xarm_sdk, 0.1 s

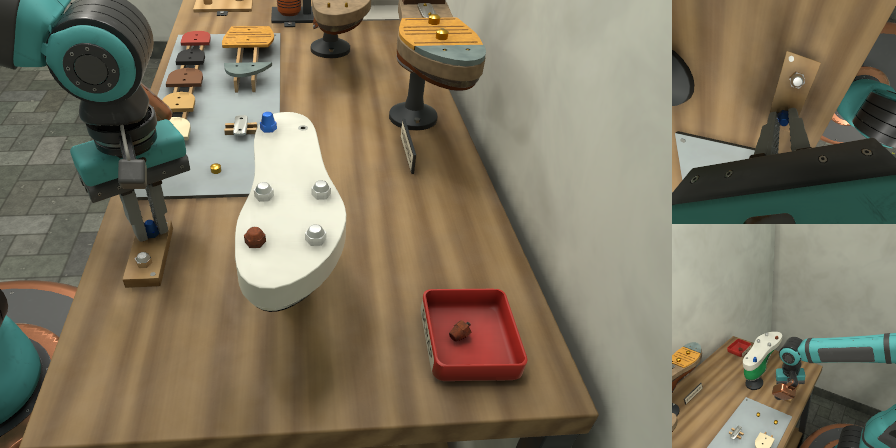R 378 2 807, 0 -1 -100, -86 -50 0, 15. Camera 561 -528 1263, 6 75 -66, 100 -7 1
arm.set_servo_cartesian([378.5, 1.8, 807.5, 179.8, -0.5, -59.9])
arm.set_gripper_position(113)

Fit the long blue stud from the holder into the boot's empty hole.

arm.set_servo_cartesian([378.3, 1.5, 811.6, 179.8, -0.5, -59.9])
arm.set_gripper_position(0)
